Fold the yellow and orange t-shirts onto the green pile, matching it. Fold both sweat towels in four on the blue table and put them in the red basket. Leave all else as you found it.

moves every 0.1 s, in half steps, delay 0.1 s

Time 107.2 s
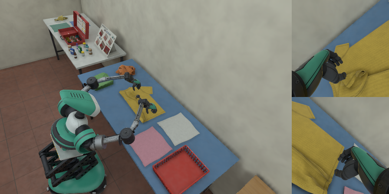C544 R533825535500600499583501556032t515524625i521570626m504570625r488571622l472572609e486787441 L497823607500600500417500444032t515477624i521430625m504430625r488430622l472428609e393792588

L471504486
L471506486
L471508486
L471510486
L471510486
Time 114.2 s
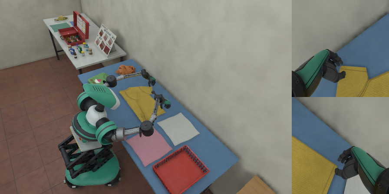C544 R567831556500600499583500556027t515526625i521568626m504568625r488569622l472571609e522789460 L538832634499600500417499444019t515468623i521435625m504433625r488431622l472429609e436797602

R496530499 L499528504t500506502
R496530499502500501500 L499526504i500496501m500498501
R496528499 L499524504
R496526499 L499522502501502498500t500501500
R496522499 L499520502
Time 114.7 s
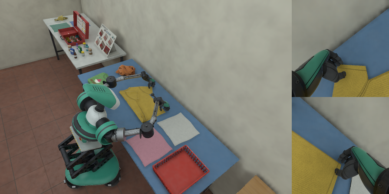C544 R566838555500600500583500556027t515526625i521568626m504568625r488569622l472571609e523793459 L538839635500600500417500444026t515474625i521432625m504432625r488431622l472429609e435800603

R496520499e500502494 L499518502
R498514499
L500502500
hold
hold
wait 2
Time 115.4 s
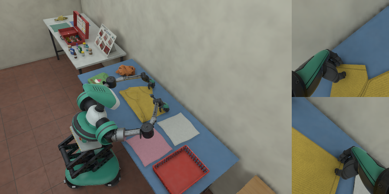C544 R566841555500600500583500556027t515526625i521568626m504568625r488569622l472571609e523793459 L538841636500600500417500444027t515474624i521432625m504432625r488431622l472429609e435801604

hold
R500498500
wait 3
R500500500 L500500500
R500504500 L500502500
R500506500 L498506499
R501506498 L498506499
R501504498 L498506499
R500506500 L500506500
